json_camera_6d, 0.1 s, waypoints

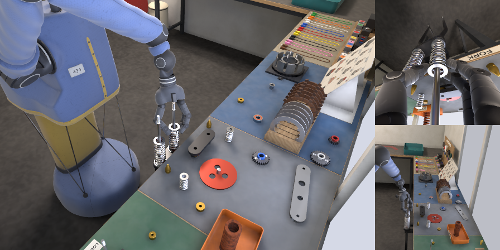R -51 14 1075, 11 91 41, 90 -26 34, 32, tips 0 -29 176, 15 29 178, -15 21 178. Base. Camera 782, 3 -73 -68
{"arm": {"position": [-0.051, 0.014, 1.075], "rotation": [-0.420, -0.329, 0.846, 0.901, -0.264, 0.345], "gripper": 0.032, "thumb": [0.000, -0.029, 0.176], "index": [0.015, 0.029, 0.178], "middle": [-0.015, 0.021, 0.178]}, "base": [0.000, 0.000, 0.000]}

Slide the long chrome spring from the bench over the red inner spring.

{"arm": {"position": [-0.050, 0.015, 1.076], "rotation": [-0.418, -0.326, 0.848, 0.901, -0.268, 0.341], "gripper": 0.018, "thumb": [0.000, -0.007, 0.168], "index": [0.015, 0.010, 0.172], "middle": [-0.015, 0.004, 0.171]}, "base": [0.000, 0.000, 0.000]}
